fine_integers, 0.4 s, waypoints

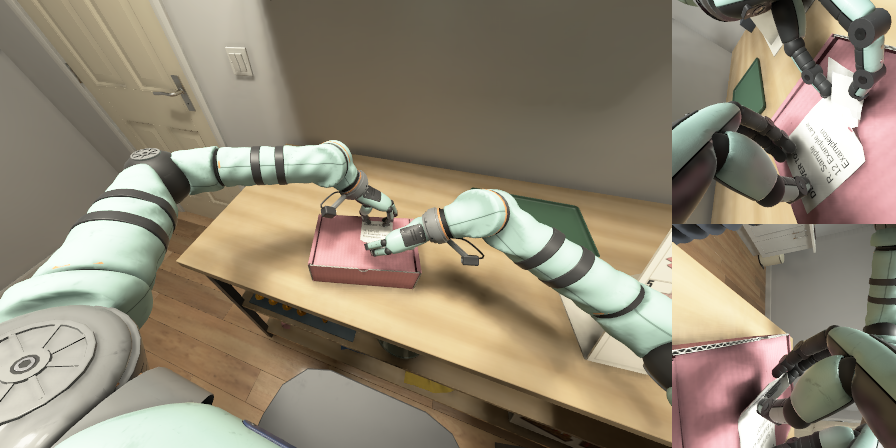R 430 55 103, 31 48 -82, -68 71 16, 25, tips 13 21 105, 18 57 105, 4 61 105. L 506 82 94, 15 -1 -99, -24 97 -4, 26, tips 12 -20 104, 18 -59 106, 4 -58 105. Base. Head 21 42. Camera 138 30 512, 60 26 -76, 35 -93 -5
42993,5496,10307,-9146,24454,4946,2520,1304,2125,10452,1754,5720,10525,362,6090,10500,50640,8241,9375,-3676,29741,-402,2609,1242,-1977,10426,1771,-5864,10568,358,-5829,10489,0,0,0,3628,7383

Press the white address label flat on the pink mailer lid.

42959,5485,10340,-9146,24455,4960,2541,1304,2025,10452,1754,5920,10525,362,5790,10500,50625,8250,8842,-3683,29738,-391,2569,1238,-2084,10448,1777,-5936,10575,361,-5847,10495,0,2,0,3628,7383
